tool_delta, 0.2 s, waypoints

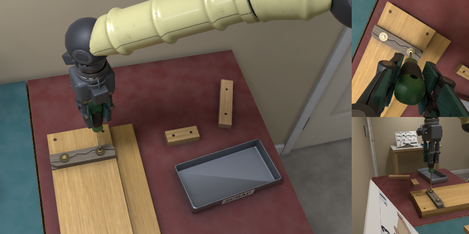R -111 871 606, -1 100 1, 88 0 47, 31. Base. Camera 1099, 7 82 57, 100 -8 0

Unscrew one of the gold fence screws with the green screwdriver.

R499500506501499449469 B500500500
